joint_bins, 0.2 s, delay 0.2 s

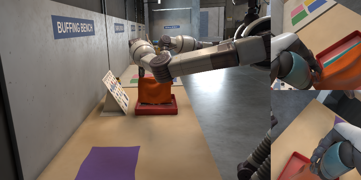R joints 81 66 -53 104 115 -88 -66, 592 -324 266, -1 0 -100, -21 98 0, 0, tips 23 51 152, 30 70 154, 6 72 154. L joints 97 1 -66 66 78 -70 -20, 778 -280 268, 0 1 -100, -21 98 1, 0, tips 21 -54 151, 29 -67 154, 6 -66 153. Torso joints 490. Base. Camera 272 1367 586, 31 -92 -24, -95 -31 -5

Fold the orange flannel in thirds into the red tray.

124 129 127 127 126 131 124 0 128 128 128 128 128 128 128 128 128 127 128 123 127 129 133 127 0 128 128 128 128 128 128 128 128 128 128 128 128 128
